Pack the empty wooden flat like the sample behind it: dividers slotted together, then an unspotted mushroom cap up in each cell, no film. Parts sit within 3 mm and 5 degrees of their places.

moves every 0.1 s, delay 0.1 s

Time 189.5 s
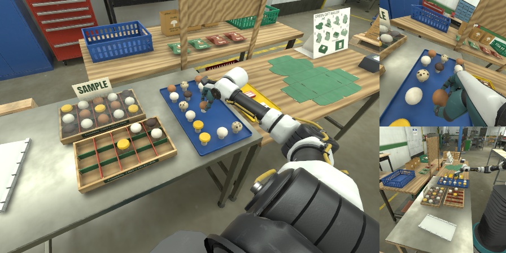C547 R519633415475597494475499597025t515519624i516573625m507544571r490540563l479539557e577591323 E457546

R464485467499489500500i500494499m500500497r500501498l500501498
R458495462499486500500
R457497463500485500500
R457498462500485500500m500501499r500501499l500501499
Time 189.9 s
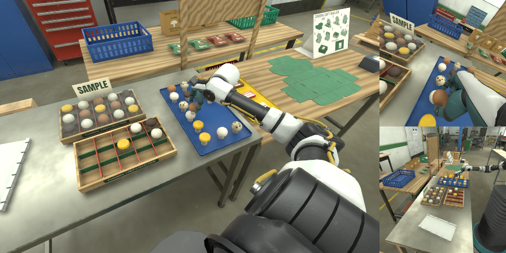C547 R505627402477597490460500592024t515519624i515572625m507544567r490540561l479540555e579589323 E457546

R458499462499485501500
R458499463499485501500
R457499462500485500500
R457498462500485500500
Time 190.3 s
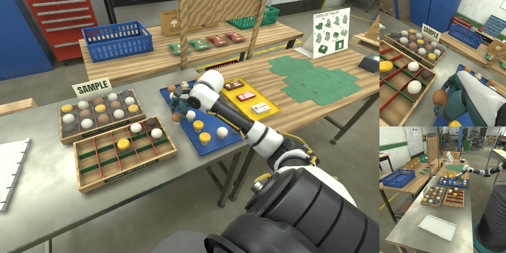C547 R488627387479597485441500581025t515519624i515572625m507545566r490541560l479541554e570602320 E457546

R457499462500485500500
R457499462500485500500
R457499462500485500500
R458498462499485500500
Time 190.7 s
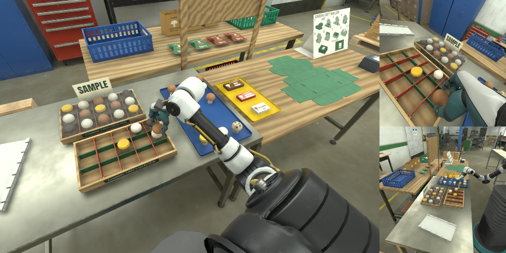C547 R471628371483597481425500567025t515519624i515572625m507545566r490541560l479541554e550616314 E457546

R459498462499485500500
R460499463500486500500
R462499466500489500500
R470498473500493500500
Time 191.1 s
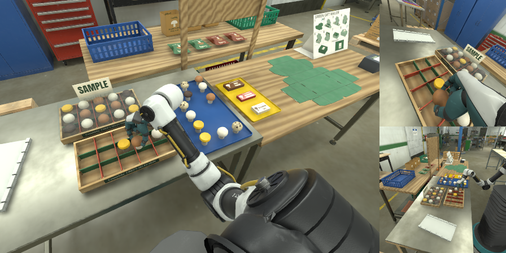C547 R454628356487597478413500550025t515519624i515572625m507545566r490541560l479541554e526624305 E457546

R478498479
R489498489500499500500
hold
R500499499
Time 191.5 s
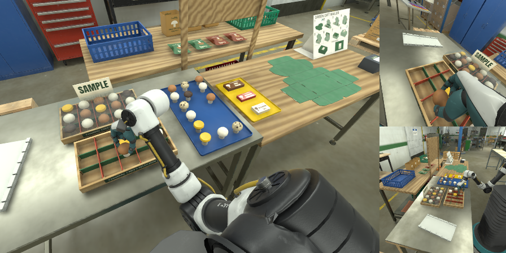C547 R447628349488597477411500546025t515519624i515572625m507545566r490541560l479541554e512626297 E457546

Rt499506499r499501499
hold
hold
hold
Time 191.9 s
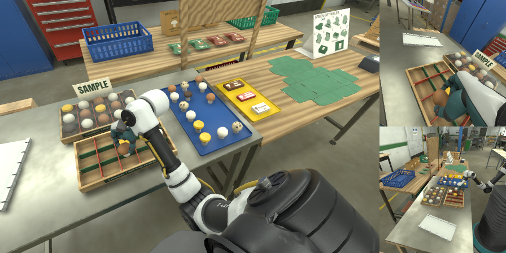C547 R447628349488597477411500546024t514519624i515572625m507545566r490542559l478541554e512626296 E457546

hold
hold
hold
R500499499
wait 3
R501508498502500500500
R502518497503500501500
